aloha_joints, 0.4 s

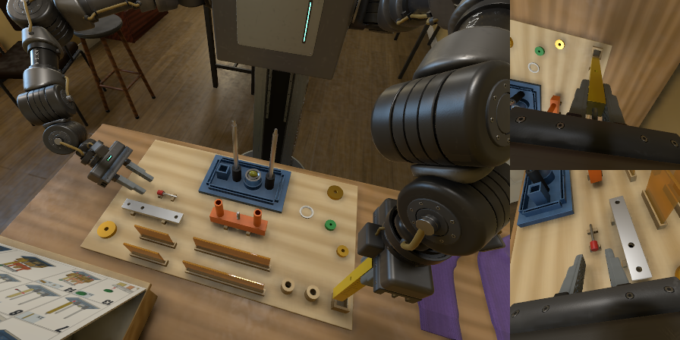R joints 81 55 -106 92 -34 33 -135, 522 -254 850, 0 76 -64, 100 0 -1, 32. L joints 117 12 -137 57 -69 44 -138, 665 276 1035, 0 0 -100, 100 0 0, 20. Torso joints 704. Base. Camera 829 128 1442, -59 -14 -80, -26 96 2
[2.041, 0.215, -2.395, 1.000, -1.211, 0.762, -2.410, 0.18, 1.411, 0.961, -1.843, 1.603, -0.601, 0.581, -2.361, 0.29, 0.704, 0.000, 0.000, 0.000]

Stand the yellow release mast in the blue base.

[2.119, 0.105, -2.254, 1.095, -1.289, 0.760, -2.224, 0.08, 1.411, 0.961, -1.843, 1.605, -0.601, 0.579, -2.360, 0.29, 0.704, 0.000, 0.000, 0.000]
